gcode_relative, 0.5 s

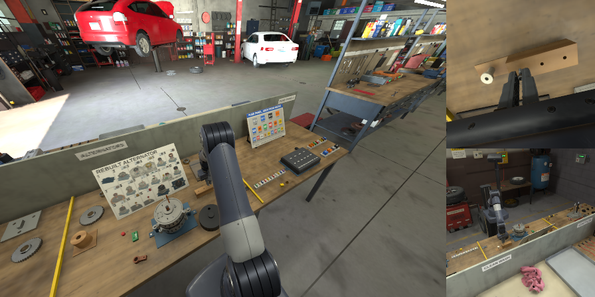R 562 -104 78, 0 0 -100, -2 100 0, 8. Base. Camera 16 110 821, 67 -39 -63, -50 -87 0

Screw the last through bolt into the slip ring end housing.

G91 G1 X-0.2 Y0.3 Z53.8 A0.0 B0.0 C0.0 S0.0
